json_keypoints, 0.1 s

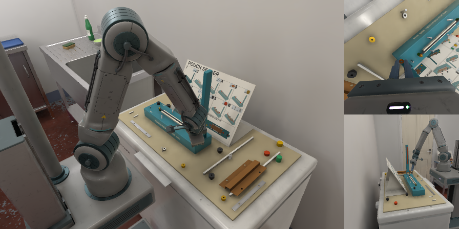R 422 -54 107, 32 36 -88, 38 80 47, 12. Base. Camera -73 -601 764, 48 66 -58, 78 -62 -6
{"arm": {"points": [384.1, -97.5, 211.8, 416.2, -67.3, 99.0, 428.5, -41.5, 114.1]}, "base": [0.0, 0.0, 0.000]}

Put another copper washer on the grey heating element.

{"arm": {"points": [379.9, -42.6, 215.9, 411.1, -12.6, 103.0, 422.9, 10.6, 116.2]}}
